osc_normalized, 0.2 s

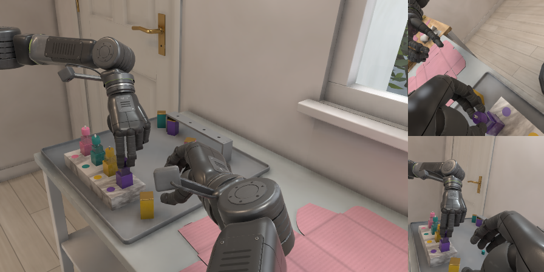R 431 -185 159, -8 71 -70, 66 57 50, 36, tips 15 21 124, 21 72 125, 4 72 125, -12 73 122, -28 75 109. L 458 15 99, -1 0 -100, 29 96 0, 11, tips 14 -34 124, 24 -61 125, 6 -60 125, -10 -43 56, -22 -42 51. Base. Camera 149 -551 472, 62 65 -44, 74 -67 5

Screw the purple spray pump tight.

[0.000, 0.000, 0.000, 0.000, 0.000, 0.000, 0.24, 0.000, 0.000, 0.000, 0.000, 0.000, 0.000, 0.000, 0.000, 0.000, 0.000, 0.000, 0.000, 0.000, 0.000, 0.000, 0.000, 0.000, 0.000, 0.003, 0.005, -0.422, 1.00, -0.004, 0.036, 0.013, 0.000, -0.023, 0.008, 0.001, -0.019, 0.006, 0.000, 0.000, 0.000, 0.000, 0.000, 0.000, 0.000, 0.000, 0.000]
